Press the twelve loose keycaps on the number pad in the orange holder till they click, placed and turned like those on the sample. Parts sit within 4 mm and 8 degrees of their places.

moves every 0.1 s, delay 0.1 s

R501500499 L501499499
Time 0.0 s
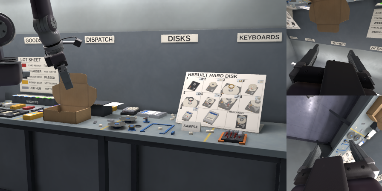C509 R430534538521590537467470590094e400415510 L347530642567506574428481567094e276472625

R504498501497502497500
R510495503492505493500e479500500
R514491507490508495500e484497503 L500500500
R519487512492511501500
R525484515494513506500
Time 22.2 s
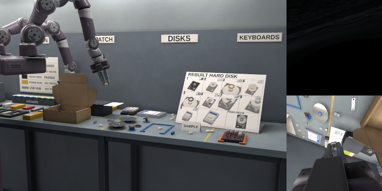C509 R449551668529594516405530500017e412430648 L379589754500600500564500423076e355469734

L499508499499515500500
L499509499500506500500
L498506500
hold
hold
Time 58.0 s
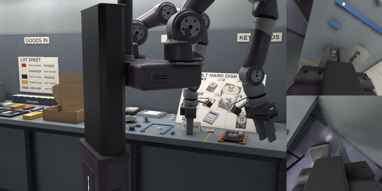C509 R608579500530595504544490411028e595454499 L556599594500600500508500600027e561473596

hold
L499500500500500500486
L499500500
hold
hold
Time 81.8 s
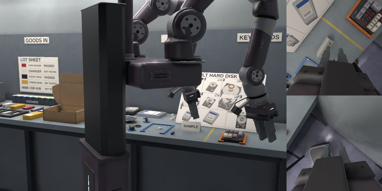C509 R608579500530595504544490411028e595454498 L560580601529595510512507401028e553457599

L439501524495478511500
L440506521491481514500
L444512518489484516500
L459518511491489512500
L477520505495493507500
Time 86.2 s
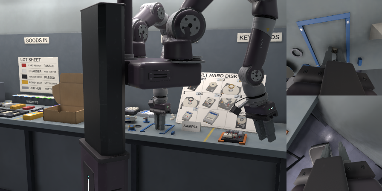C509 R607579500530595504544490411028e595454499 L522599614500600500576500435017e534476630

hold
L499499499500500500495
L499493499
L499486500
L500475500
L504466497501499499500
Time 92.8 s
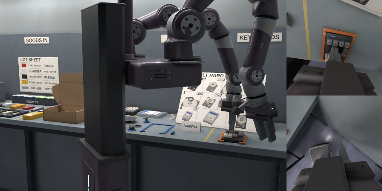C509 R607579500530595504544490411028e595454498 L600589578500600500593500463000e567472576

L498507499
L498510499
L498511500
L499511501
L498513501
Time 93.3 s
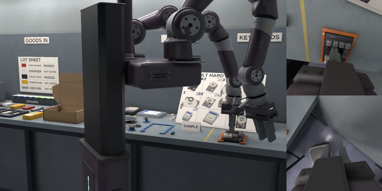C509 R607579500530595504544490411028e595454498 L600592578500600501593500463000e567474576

L498514500
L498515500
hold
hold
hold
L498504500
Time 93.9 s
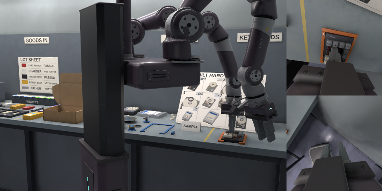C509 R607579500531595504544490411028e595454499 L600592578501600501593500463000e567475576

L497493501499500499500
L487477504499498493500
L475464508500496485528
L459469513501495478500
L448481518502494477500
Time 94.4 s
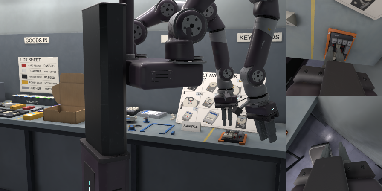C509 R608579500530595504544490411028e595454498 L594583580515599501593486467026e564463578

L442490523502491486500
L440495526500488496500
L440499530500486502500
L439500533500485505500
L442500537500485506500
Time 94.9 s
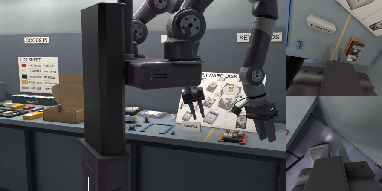C509 R608579500530595504544490411028e595454499 L563579593529595508595472485028e555456589

L446499542501484506500
L453500549502484504500
L460500555503483503500
L470500561505483500500
L479500565506482498500
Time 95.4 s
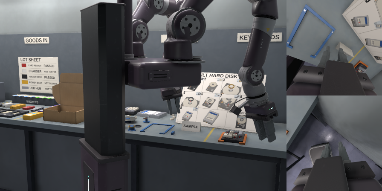C509 R607579500530595504544490411028e595454498 L539579618520597516597478512028e539456616

L487500567506483498500
L494500567504485499500
L500500568503486499500
L504500568503487499500
L507499568503488498500
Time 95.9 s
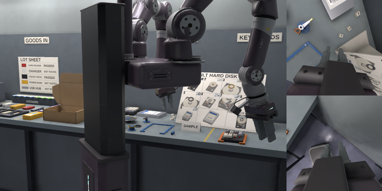C509 R607579500530595504544490411028e595454498 L534579654517594528589473537028e523456632

L509499565502490498500
L508501552502493499500
L505504535502496499500
L502503518
hold
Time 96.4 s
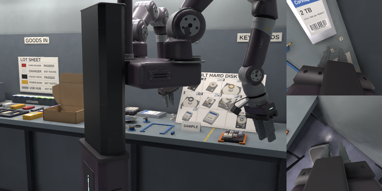C509 R607579500530595504544490411028e595454498 L538581680515593533583470547028e519462639

hold
hold
hold
L500499500
L500499500500501500500
L500497500500503502500
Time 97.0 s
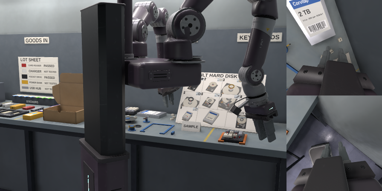C509 R607579500530595504544490411028e595454499 L538581681515593533583470547028e519463640

L500495500500508504500
L502492500500515505500
L503489501500521507500
L503487501500526510500
L503484501500531511500
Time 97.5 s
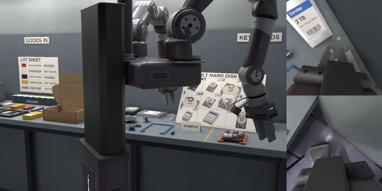C509 R607579500530595504544490411028e595454499 L539578682514594530593477529028e519460639

L504481501500536512500
L505478500499540512500
L505475500498544512500
L504473499497547512500
L504472498497548512500
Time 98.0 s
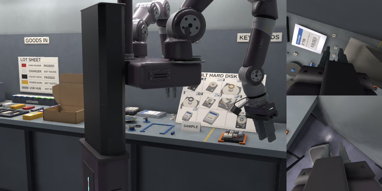C509 R607579500530595504544490411028e595454499 L541568682510597522593499463028e521452639

L504470497497548510500
L504470495496547509500
L504469495496545508500
L502471494496542506500
L501472494496539505500
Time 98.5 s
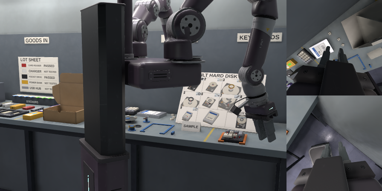C509 R607579500530595504544490411028e595454499 L544553681504599509531508405028e521444635

L501476494496534504500
L501479495496529502500
L501483495496524501500
L500487496497517501500
L499492497499510501500
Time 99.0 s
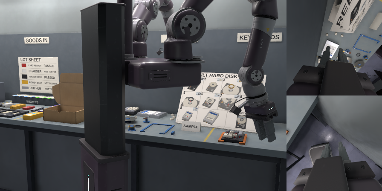C509 R607579500530595504544490411028e595454499 L544541678501600501472501404028e520438631

L499496498
L500498499500501500500
L500499499
hold
hold
hold
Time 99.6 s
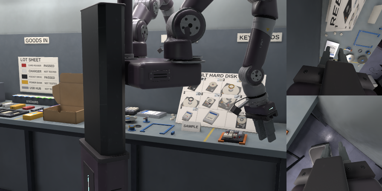C509 R607579500530595504544490411028e595454499 L545539677500600500463500407028e520437631

hold
L499499498
hold
L499499498
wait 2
L498511502504500498500
L497524506510500495500
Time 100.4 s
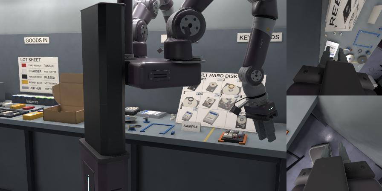C509 R607579500530595504544490411028e595454499 L545539677500600501463501407028e520437630

L497536507517500490500
L499542506522500485500
L497547506517499488500
L493553507508499494500
L495548506498500499500e498547511
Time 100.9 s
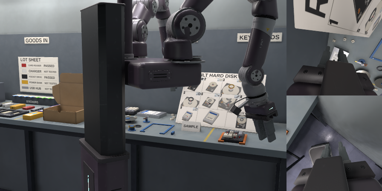C509 R607579500530595504544490411028e595454498 L544561681517595527467531411028e519445634

L498534503491500502500
L499525502487500505500
L498523501486500507500
L497523501487500507500
L497523501489500506500
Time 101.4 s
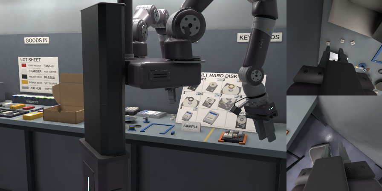C509 R607579500530595504544490411028e595454498 L543579684510599508465511407028e520464642

L499524497492500505500
L503526487497501505500
L505525481501501504500
L504519482502501503500
L502511488502501502500
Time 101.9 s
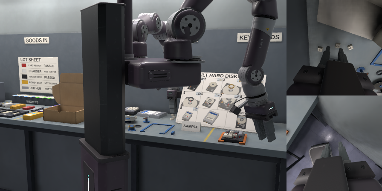C509 R607579500530595504544490411028e595454498 L544592679501600499464499407028e525478644

L500504494
L500500498
hold
hold
L500499499
L501500498
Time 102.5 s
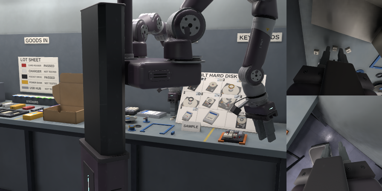C509 R607579500530595504544490411028e595454498 L545594677500600500463500407028e526480643

L501502497
L501502497
L501502497
L500503498
L499504499
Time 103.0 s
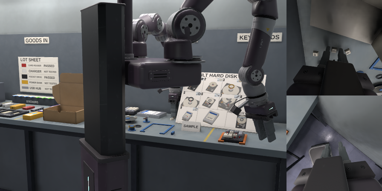C509 R607579500530595504544490411028e595454498 L545596676500600500463500407028e527481642

L499504499
L500503499
L500503499
L499504499
L499504499
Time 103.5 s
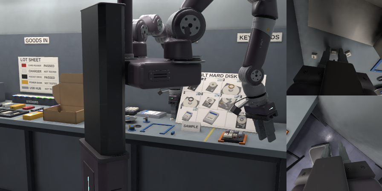C509 R607579500530595504544490411028e595454498 L545598676500600500463500407028e527483642

L499499499
hold
hold
hold
hold
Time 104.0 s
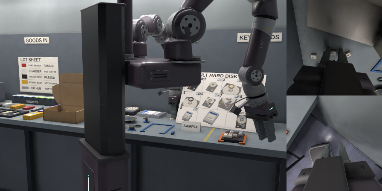C509 R607579500530595504544490411028e595454499 L545599676500600500463500407028e527483642

hold
L499499500500500500485
hold
hold
hold
L499498500500500500495
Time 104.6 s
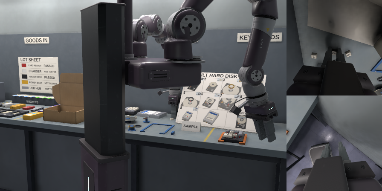C509 R607579500530595504544490411028e595454498 L545598676500600500463500407017e527484642

L498494501500501500500
L496489502499502500500
L493482504499503500500
L491477505499504500500
L490474506499504501500
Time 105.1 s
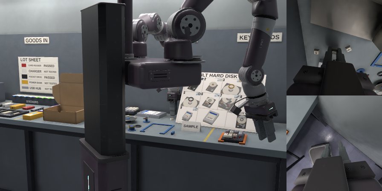C509 R607579500530595504544490411028e595454498 L543593678500600499460499408017e526480643

L491472506500504501500
L494470502503503499500
L498466497509501495500
L501460485519500490500
L500458471524499487500
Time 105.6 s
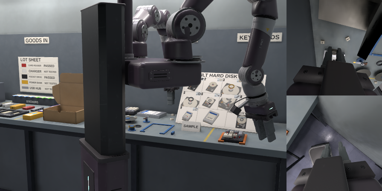C509 R607579500530595504544490411028e595454499 L541577679505599509456510411017e522464641

L500468452517499490500
L502482439507500493500
L506494432499500495500
L509499431495500497500
L513500431494500497500
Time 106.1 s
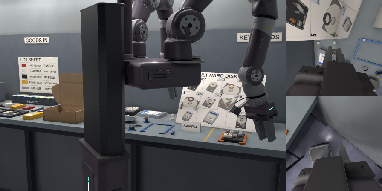C509 R607579500530595504544490411028e595454499 L542566650519594528461534414017e524444625

L516500431493500496500
L521500433493500495500
L527501435492500495500
L535501438492500495500
L540501441491501496500
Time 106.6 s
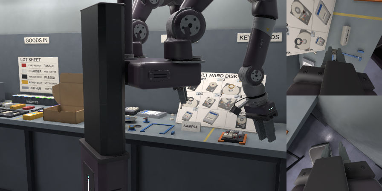C509 R607579500530595504544490411028e595454499 L554566615526595518463527411017e537442607

L545501445491501496500
L549501450492500496500
L553500453493500496500
Re499500500 L555503456493500497500e522508469
L553512460494500500500e525519474
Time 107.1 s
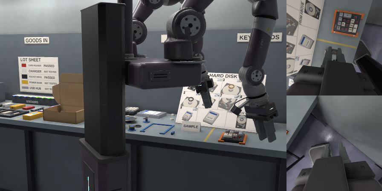C509 R607579500530595504544490411028e595454499 L580566588532595506465518408017e549443585

L548524465495500505500e526529478
L536540475496500517500
L523547485498500525500
L510542491499500521500
L502531497500499511500
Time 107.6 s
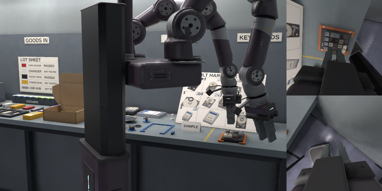C509 R608579500530595504544490411028e594454498 L599583575507600500463503407017e563462575

L499516499500500504500
L498505500500500501500
hold
hold
hold
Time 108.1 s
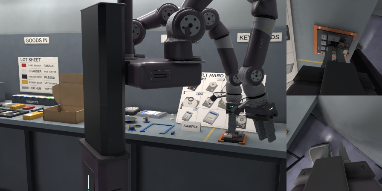C509 R607579500530595504544490411028e594454498 L600590574500600500463500407017e567472574

hold
L499499501
L499499502
hold
hold
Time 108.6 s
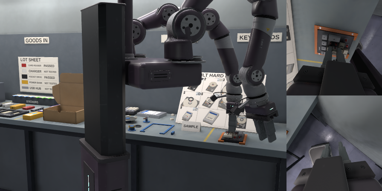C509 R607579500530595504544490411028e594454498 L600590575500600500463500407017e567472574

hold
L499500499
L499501499
L499502499
L499502499
L499502499
L499503499
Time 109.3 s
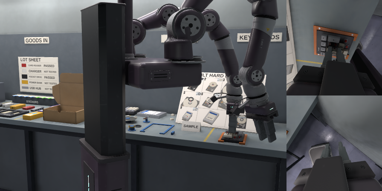C509 R607579500530595504544490411028e594454498 L600591574500600500463500407017e567473574

L498504500
L498504500
L498503501
L499499500
hold
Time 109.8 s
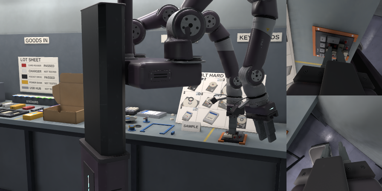C509 R607579500530595504544490411028e594454498 L600592574500600500463500407017e567474574

hold
hold
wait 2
L497500501
L496500501
hold
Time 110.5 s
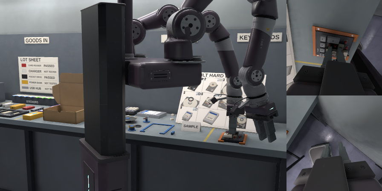C509 R607579500530595504544490411028e594454498 L600592574500600500463500407017e567474574

hold
hold
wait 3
L498499500500500500510
L498499500500500500504
hold
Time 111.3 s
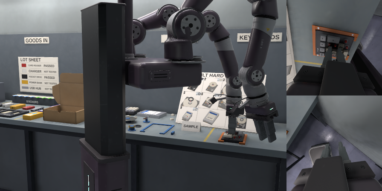C509 R608579500530595504544490411028e594454498 L599592574500600500463500407019e567474574

hold
hold
L499499501
L499496501
L499493501
L499492500
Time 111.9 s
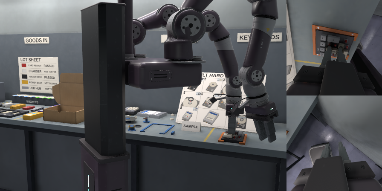C509 R607579500530595504544490411028e594454498 L599591574500600500463500407021e567473574

L499494500
hold
hold
L499500500500500500479
hold
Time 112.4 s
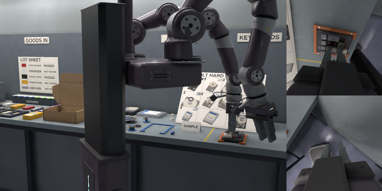C509 R607579500530595504544490411028e594454498 L599589574500600500463500407021e566471574

L499499501
hold
hold
L498501500
L498504500
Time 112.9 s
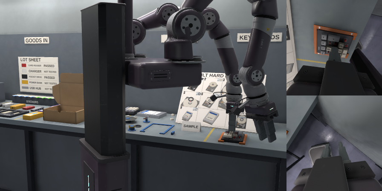C509 R607579500530595504544490411028e594454498 L599589574500600500463500407000e566471574

L499507500
L499510500
L499511500
L498511501
L499512501
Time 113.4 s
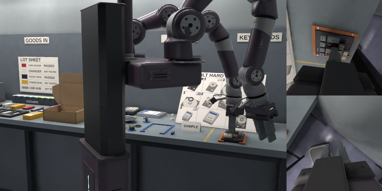C509 R607579500530595504544490411028e594454498 L599592574500600500463500407000e567474574

L499514501
hold
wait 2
L499504501
L497492502499499499500
L491476508499494493500
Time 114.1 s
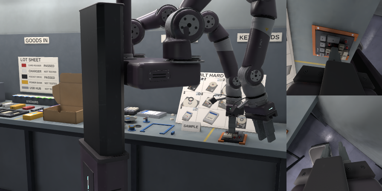C509 R607579500530595504544490411028e594454498 L599592574500600500463500407000e567475574

L482463517500488485527
L470469526501486478500
L461482534502486476500
L457492539500481484500
L455496542498475494500
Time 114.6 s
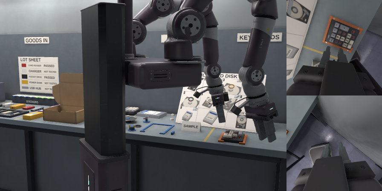C509 R607579500530595505544490411028e594454498 L588580584528596503483508402027e559457581

L456499542495468499500
L455500542494463500500
L454501541495462500500
L455500540495462499500
L456500540495461499500
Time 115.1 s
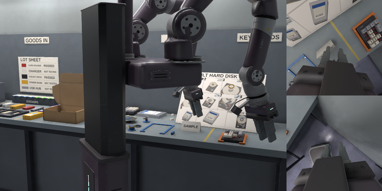C509 R608579500530595504544490411028e594454498 L565579606530595512540499408027e550456600

L456500541496461498500
L457500541496461498500
L456500541496460498500
L456501540497460497500
L456501540498461497500
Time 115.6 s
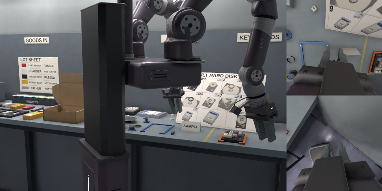C509 R607579500530595504544490411028e594454498 L542579627522595521589489457027e534456621

Re499500500 L456500541498461497500e462501531
L456500541499462496500
L456500541499464496500
L455500542499466497500
L455500543499468497500
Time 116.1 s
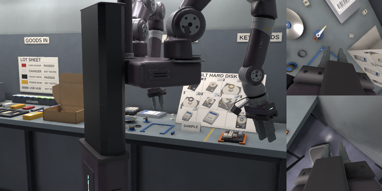C509 R607579500530595504544490411028e594454498 L518579649512595529595480523027e513456636

L456502541498471498500
L466503532494480500500
L477505522490489501500
L483505517488494502500
L482505516488495502500
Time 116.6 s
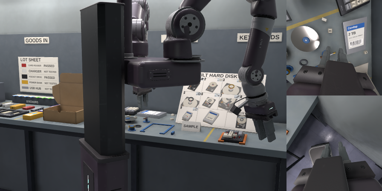C509 R607579500530595504544490411028e594454498 L499581667503597523576482562027e496457642

L483510515488494502500
L484525513487492500500
L487532510489491500500
L492525505
L497514501
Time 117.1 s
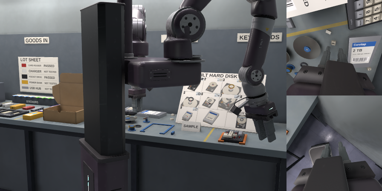C509 R607579500530595504544490411028e594454498 L491591674500600501568499574027e491469649

L500505498501500500500
hold
hold
hold
hold
